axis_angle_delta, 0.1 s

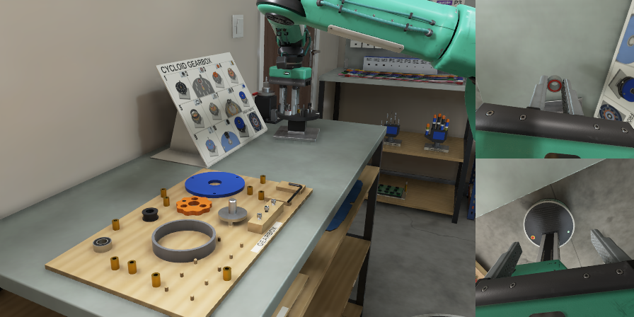R 347 -138 377, 0 1 -100, 0 -100 -1, 110. L 602 105 132, -1 0 -100, 99 10 -1, 23. Base. Camera -23 1126 403, 59 -74 -33, -78 -62 0

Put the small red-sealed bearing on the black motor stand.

right position: 0.0 0.0 0.0
left position: 2.1 -5.1 0.6; rotation: -0.53 -0.84 -0.10 0.4; gripper: 0.0
base: 0.0 0.0 0.0
